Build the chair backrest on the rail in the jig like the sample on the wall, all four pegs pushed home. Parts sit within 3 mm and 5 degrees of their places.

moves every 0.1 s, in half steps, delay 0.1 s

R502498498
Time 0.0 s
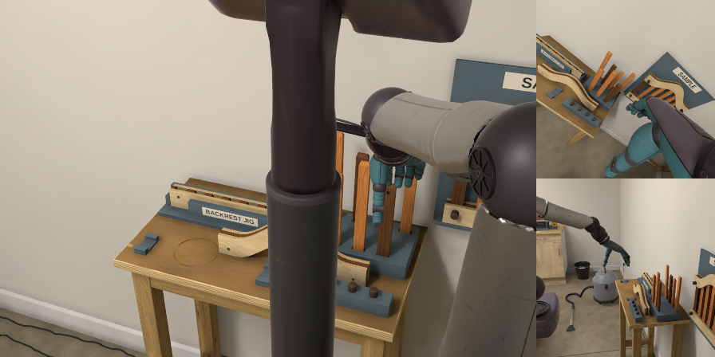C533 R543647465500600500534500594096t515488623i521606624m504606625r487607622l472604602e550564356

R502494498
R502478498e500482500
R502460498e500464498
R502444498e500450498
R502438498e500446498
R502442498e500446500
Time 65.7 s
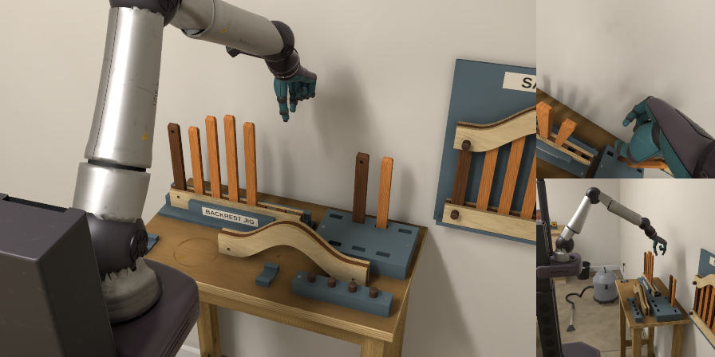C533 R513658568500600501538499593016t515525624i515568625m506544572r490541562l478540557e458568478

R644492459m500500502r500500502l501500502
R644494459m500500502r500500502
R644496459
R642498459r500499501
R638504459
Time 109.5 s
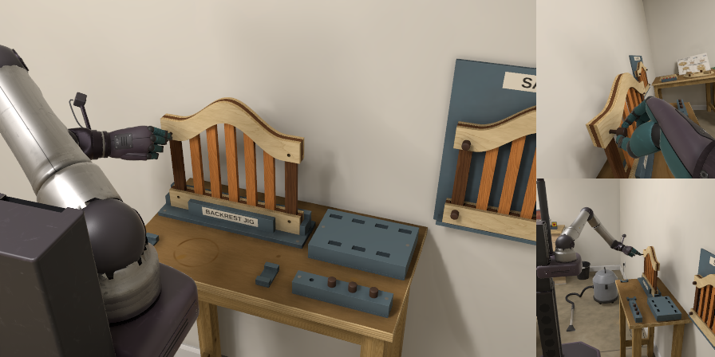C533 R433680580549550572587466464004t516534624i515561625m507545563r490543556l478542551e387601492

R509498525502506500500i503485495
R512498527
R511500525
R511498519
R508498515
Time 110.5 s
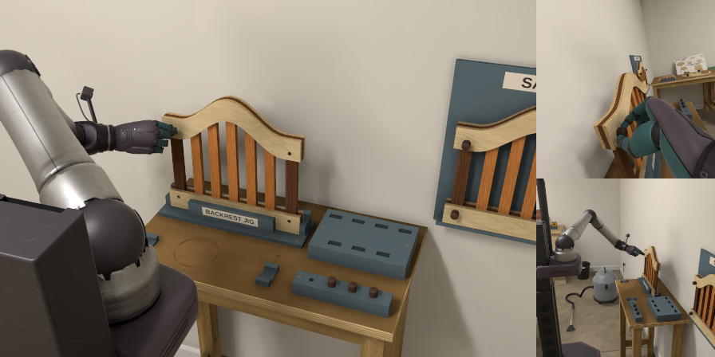C533 R435680586551549571586466462004t515535624i517561625m507545563r490543556l478542551e389605496

R501500496t500499500i500499500
Rt500498500i500502500
R499500496t500496500i501504500
R499498492t500489500i500509500m500500502r500499502l500499501
R499498490t501487500i500509499m500499507r500497503l501498505
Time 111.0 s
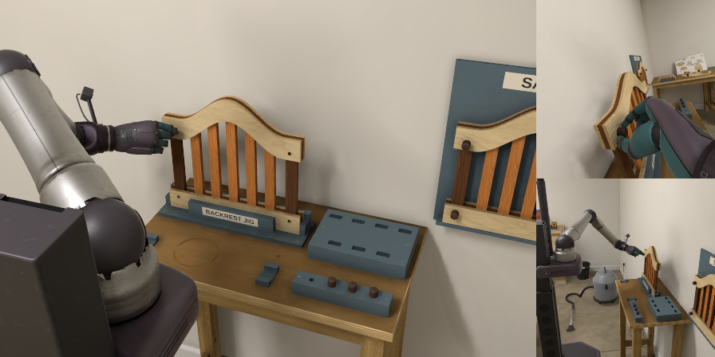C533 R435680585551549571586466462014t514528624i516569626m507545564r490542557l478542552e389605496

R498498486t501488500i499505500m500498508r500499505l500499503
R496498486t501492500i499500500m500499507r500499503l501498505
R496498482t500499500m500500505r500501504l501499504
R493498479t500503500r500501504
R489498463498500498500l500500502
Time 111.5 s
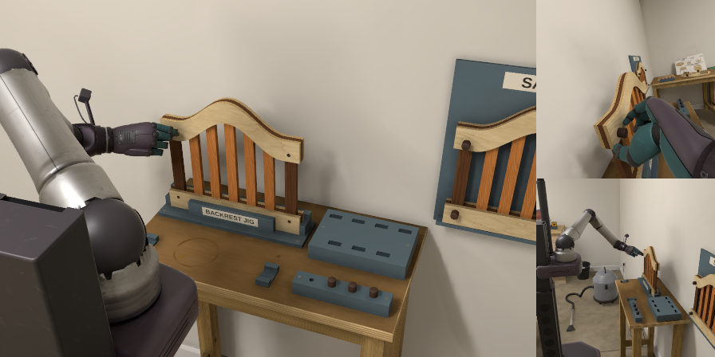C533 R434680583551549571586466462021t515521624i515571625m507543573r490542563l479540558e388604495

R485500446494498499500r500500502l500500502
R488508423478490499500e487458461
R498516409462484501500m500500501r500499501e496442456
R527524402448480501500
R560528403442478502500r500499501
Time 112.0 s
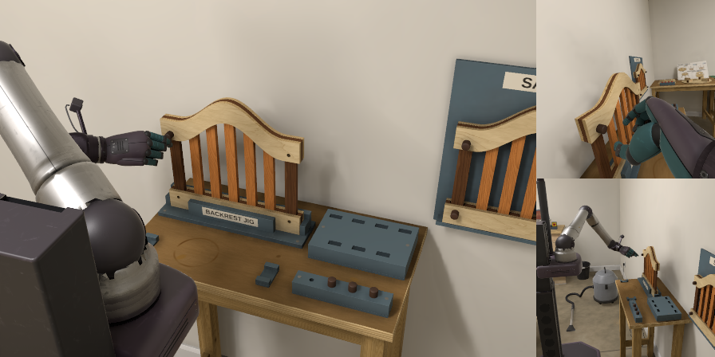C533 R433683569546561565588460474020t515522624i515571625m507543574r490541565l479539560e387595488

R591532409442478502500
R610532417446480501500
R619532424448480501500e551458501
R621530427450480501500
R623532427450480501500
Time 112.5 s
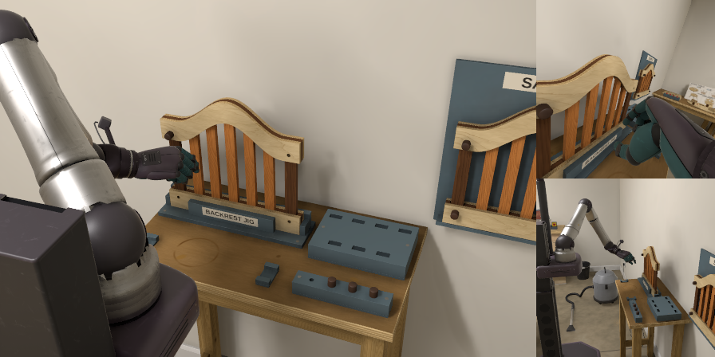C533 R455691551537583541590456507020t515522624i515571625m507543574r490541566l479539560e397584486

R623532427450482501500
R623532427450482501500
R622532429450482501500e552496525
R622532429452480500500
R622534429452480500500
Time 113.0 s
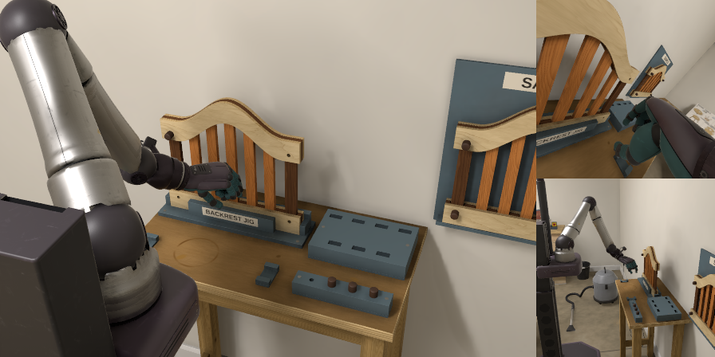C533 R477698537534593517588463531020t515522624i515571625m507543574r490541566l479539560e408581491

R621534427450480501500
R621536427450480501500
R622534429450480501500
R622536429452482500500
R622536429452482500500
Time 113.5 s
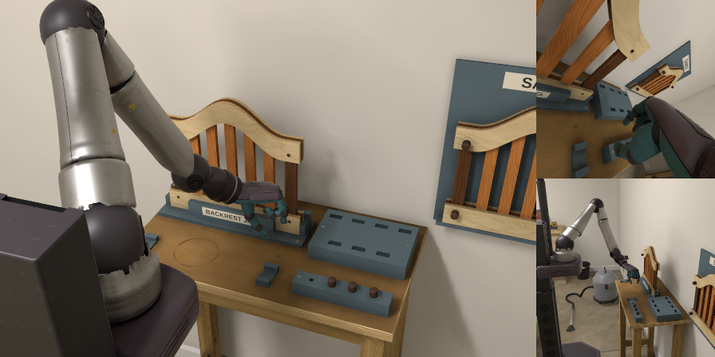C533 R502705522533594489582478553020t515522624i515571625m507543574r490541566l479539560e423585499

R620536430452482500500
R616540430452480500500
R605546438456482500500
R578560451468486500500
R548570469482492500500
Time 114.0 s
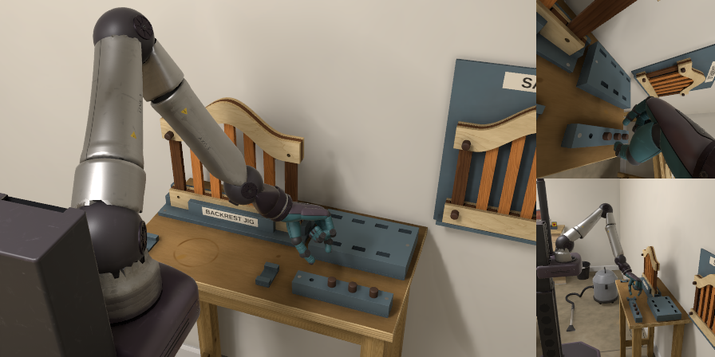C533 R525715508536586463574499568020t515522624i515571625m507543574r490541566l479539560e440594507

R520572485
R507564493
R501544496500500500500
hold
R500508498
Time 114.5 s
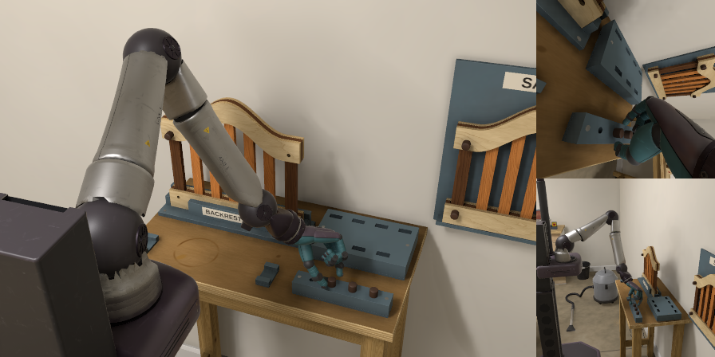C533 R527725507536585461573500568020t515522624i515571625m507543574r490541566l479539560e447603511

hold
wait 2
Rt500504500i500495500
R500500498
R500502498i500495500
Rt500503501i500495500
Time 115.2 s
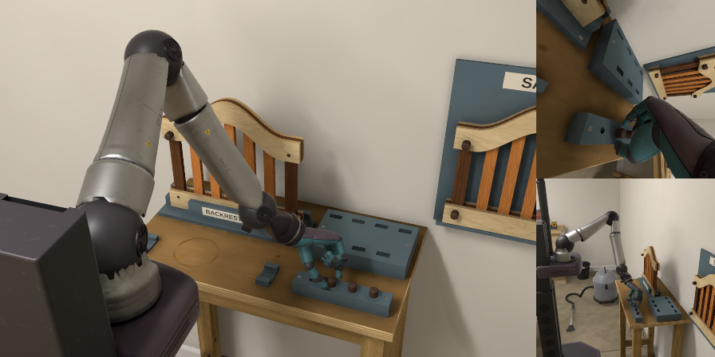C533 R527726507536585461573500568015t515525624i515567625m507543574r490541566l479539560e447603511

R500504500i500495500
Rt500504500i500495500
Rt500506500i501495500
R500502498i501495500
Rt500503500i500496500
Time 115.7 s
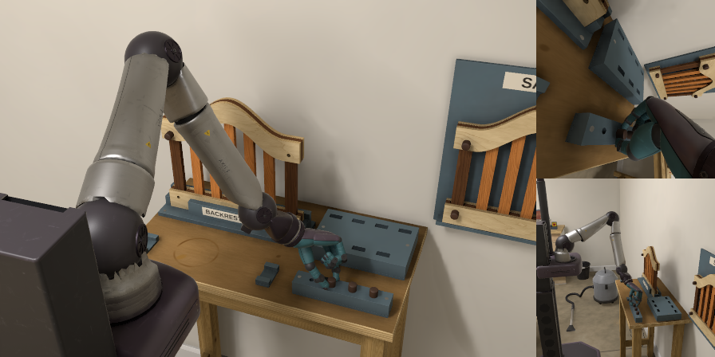C533 R527726507536585461573500568007t515530625i516560626m507543574r490541566l479539560e447604511

R500500498t500504498i500495498m500500499l500500499
Rt501508497i501491496m500500497r500500498l500500498
R501496496t501512496i502488495r500500497l501500497
R501482496t501508498i501493498m500500497
R502464498t501505499i501496499m500500497r500500497l501501497
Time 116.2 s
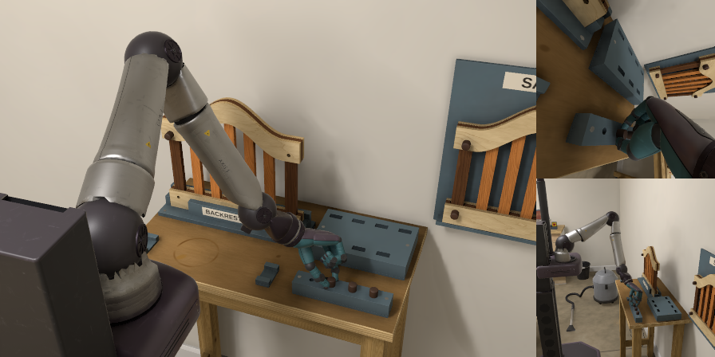C533 R527726507536585461573500568005t515531624i516558625m507544572r490540564l479539557e447603511

R500446498m500500497r500500497
R498432498m500500497l500500498
R492424503512504498500m500500497r500501498l500500498
R483422512526510501500
R474428520544518500500
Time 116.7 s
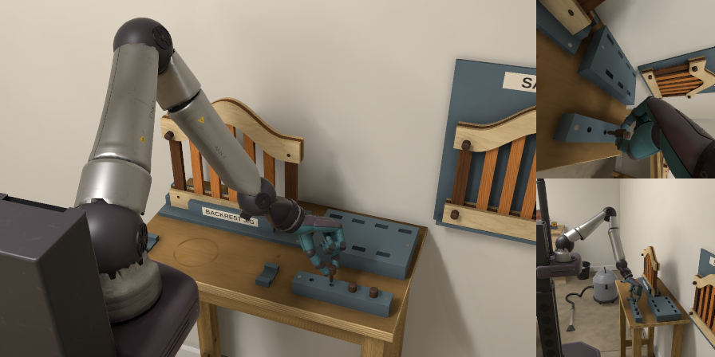C533 R526713508536587465574496567006t515530624i516559625m507544567r490541560l479540554e443592505

R465436527559524500500
R458442532569526501500
R452446537573528500500
R450446537577528502500
R450448537577530502500
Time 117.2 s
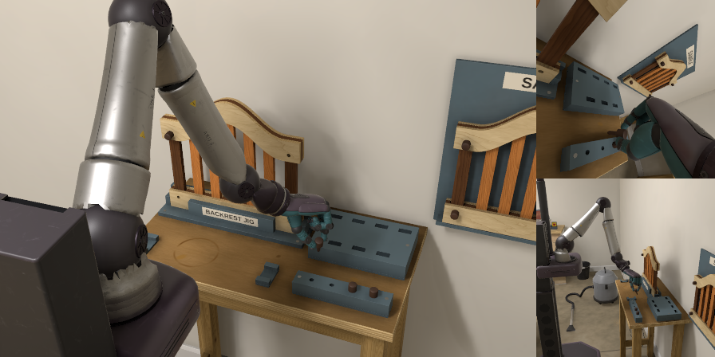C533 R517701516532595501585471545006t515530624i516559625m507544567r490541560l479540554e448578494

R450448537577530502500t500506498i500494498
R450450537577530500500t501508498i501493498m500501499r500501499
R448450537577528500500t500505499i500496499
R448452537577528500500t501505499i501495499
R448452537577528502500t501506499i501493498
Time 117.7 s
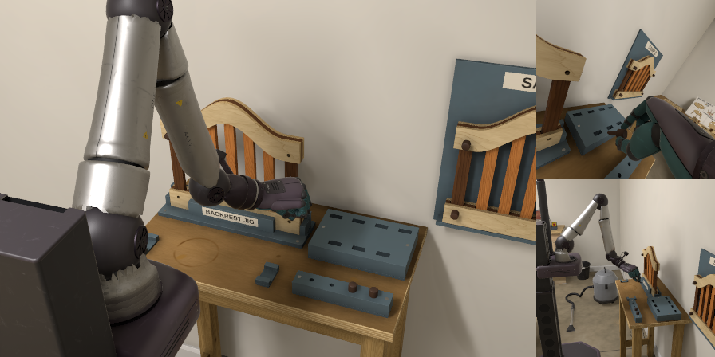C533 R508692525536585539590457510006t515531624i516559625m507545566r490542559l479540554e447576492

R449454539577528502500t501508498i501492497m500500499r500500499l500501499
R453458543573528500500t501507499i501494498r500500498
R460462546567526501500t501505499i501496499r500500499
R479472557550520499500m500499501
R499480567532512500500r500500501l500499501
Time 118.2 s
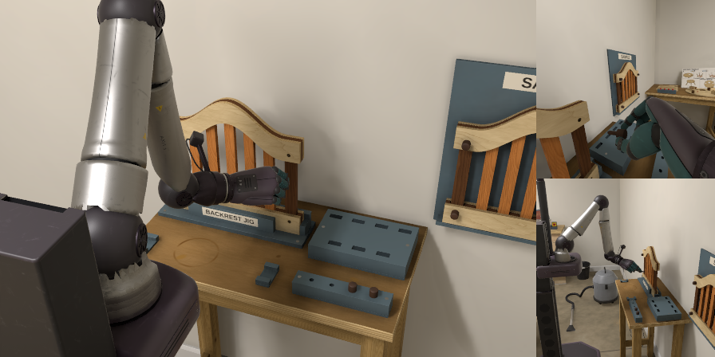C533 R499681536547555569588464470006t516531624i516559626m507545565r490542558l478541552e443579496

R515490567516506500500
R520494558
R517498538
hold
hold
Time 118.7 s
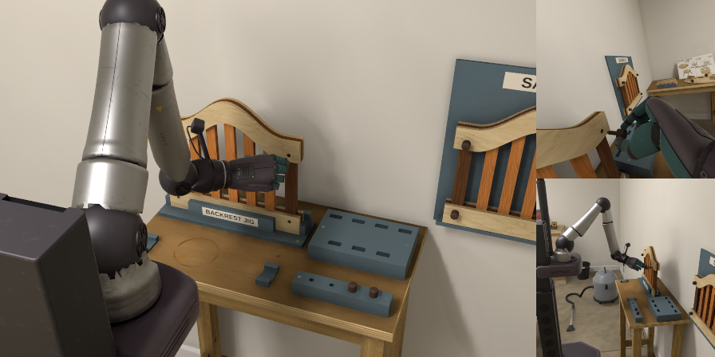C533 R501680547549550572587466465006t516531624i516559626m507544566r490542559l478540553e444582498

hold
hold
R504498501
R507498505
R507498507
R507498507
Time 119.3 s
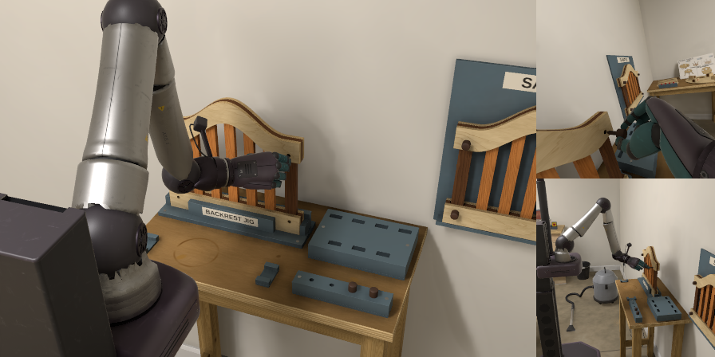C533 R502680549549550572587466465006t516531624i516559626m507544566r490542559l478540553e444582498

R505498507
R505500507
R505500507
R505500507
R505498505
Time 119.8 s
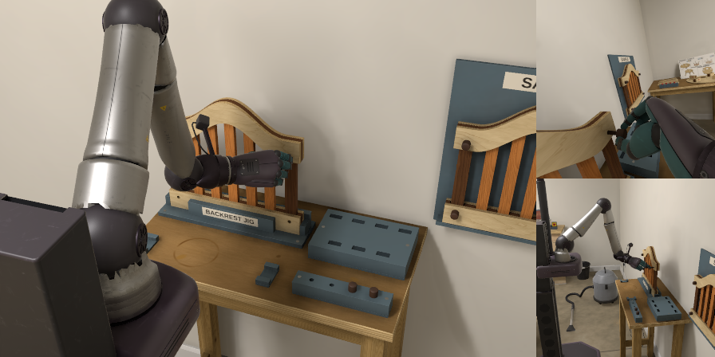C533 R503680550549550572587466465006t516531624i516559626m507544566r490542559l478540553e445583498

hold
hold
hold
hold
R503498504t501506498i500494498r500500501
R505498509i500493498r499500500
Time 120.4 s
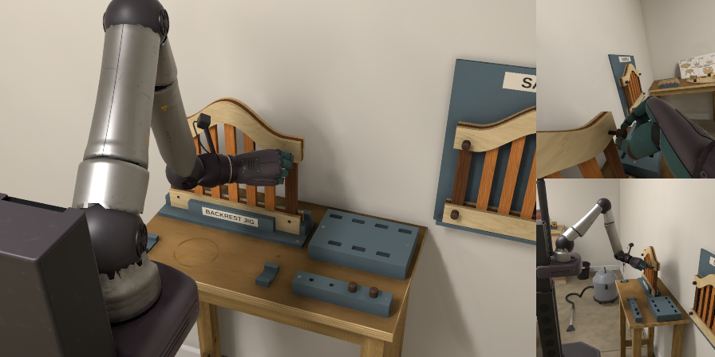C533 R503680551549550572587466465006t516531624i516559626m507544566r490542559l478540553e445583498

R511498519t501507498i501492498l501501499
R513498522m500501499r500500499
R514498526
R511500525
R511500521
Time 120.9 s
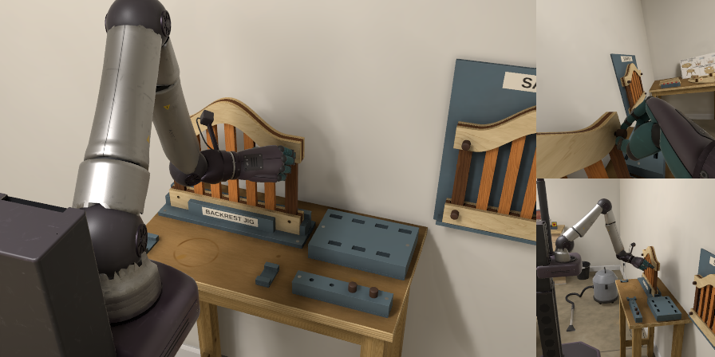C533 R505680555549550572587466465006t516531624i516559626m507545565r490542558l479541553e446584499

R508500515
R505500509
Rt501509498i501491497m500500499r500501499l500500499
Rt501511497i501489496m500500498r500501498
Rt502512497i502488496
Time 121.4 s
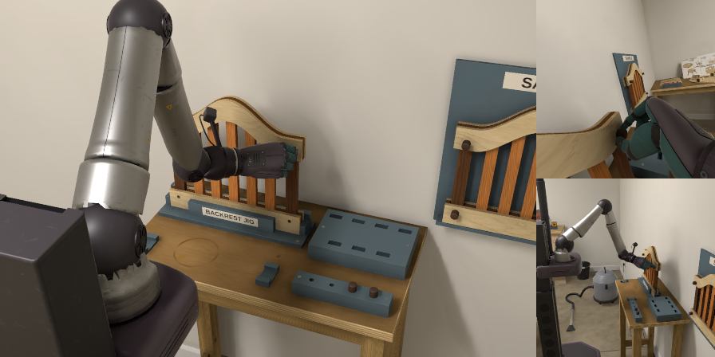C533 R506680558549550572587466465006t515531624i516559626m507545565r490543558l479541552e446585500

Rt502514496i502486495l500501499
Rt503515496i503485495
R502500502t501508498i501492497
R502500498t500499500i500501500l500499501
R499500496t500497500i500502500
Rt500495500i499504500
R499500494t500490500i499512500m500500502r500499502l500500502
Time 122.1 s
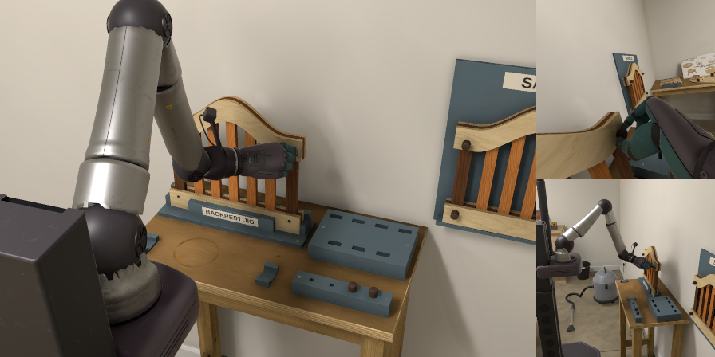C533 R506680557549550572587466465008t515529624i516560625m507545563r490543556l478541552e446584500

R499500492t500490500i499514500m500497504r500500504l501498503
R496498488t501490500i500512499m499499507r500499504l501498505
R496498486t501493500i500503500m499500506r500497504l500500503
R496498484i500498500m500501506r500497504l500500503
R496500482t501500500m500500504r500499505l500500503
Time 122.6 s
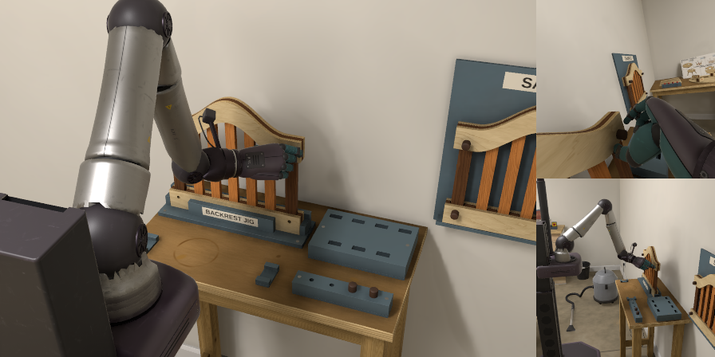C533 R505680556549550572587466465027t515517624i515574625m506544570r490540562l478540556e446584499

R492500471t500506500m500500502
R486500455496500501500m500500501
R485504435486494500500m500500501
R489512417470488500500
R502522407452482500500
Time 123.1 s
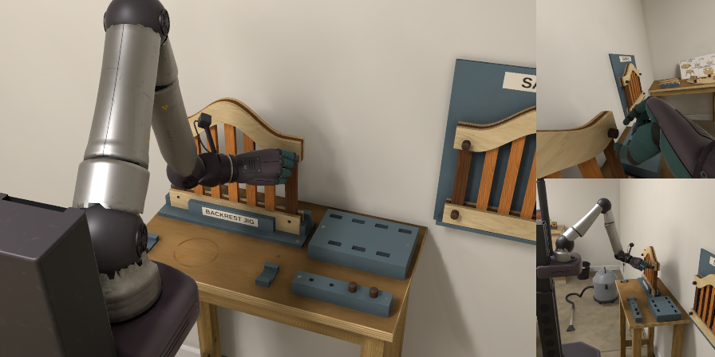C533 R503681548548553570588464468021t515522624i515571625m506543574r490540566l478539559e445581497

R520532409439476500500
R539538416431474499500
R553544426427472500500
R562546433427472500500
R566546437427472500500
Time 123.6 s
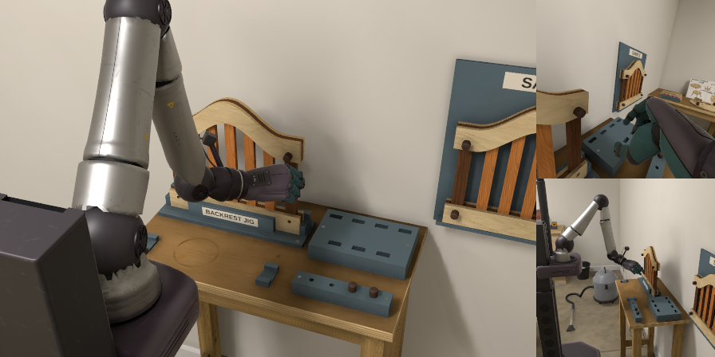C533 R508689531538579548590457500020t515522624i515571625m506543574r490540566l478539559e449576492

R568548438427472500500
R569548440427472500500
R567550443427472500500
R567550443427472500500
R565552443427472500500
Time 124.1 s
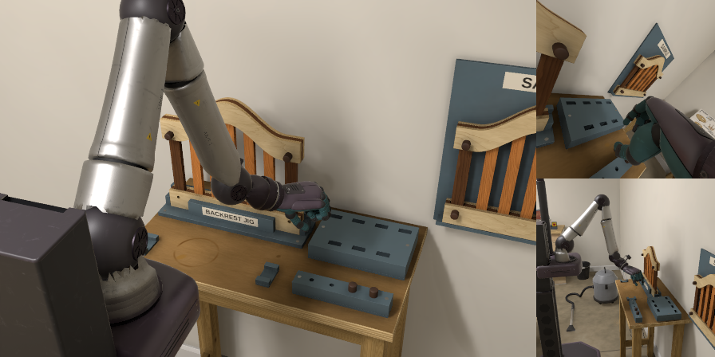C533 R523701517532595506585469542020t515522624i515571625m506543574r490540566l478539559e454578492

R565552443427472500500
R564554447429474499500
R558556450435476499500
R547564459447480499500
R531572472464486499500
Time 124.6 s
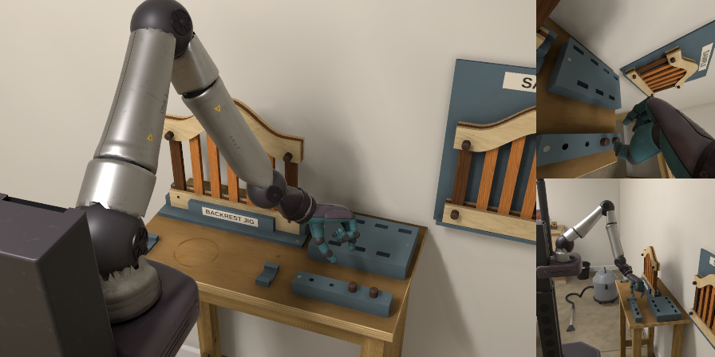C533 R534711506534589470576492564020t515522624i515571625m506543574r490540566l478539559e454590503

R518576483
R507572491492496499500
R501556496
hold
R500514498
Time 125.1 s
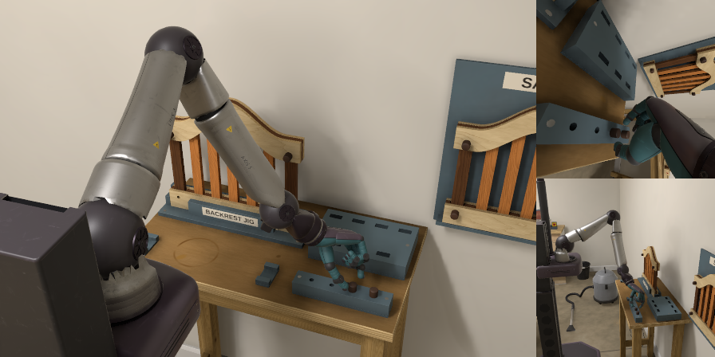C533 R537725503536585461573500568020t515522624i515571625m506543574r490540566l478539559e457603509

hold
hold
hold
R500500500t500503500i500496500
hold
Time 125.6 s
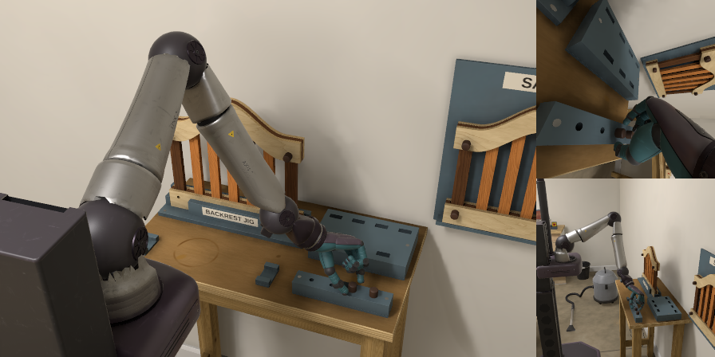C533 R537726503536585461573500568020t515522624i515571625m506543574r490540566l478539559e458603509

R500502498t500503500i500496500
R500502498t500503500i500495500
R500502498t500503500
R500502498t500503500i500495500
R500502498t500503500i501495500
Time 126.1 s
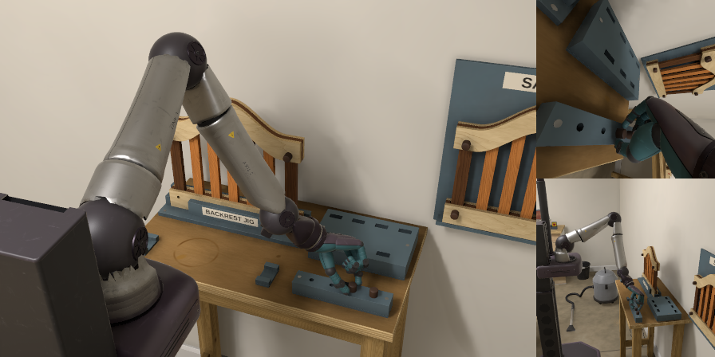C533 R537726503536585461573500568012t515527624i515564625m506543574r490540566l478539559e458604509

R500502498t500503500i501495500
Rt500504500i501495500
R500500498i500495500
Rt499501500i500494500
R499496496t500503499i501495498
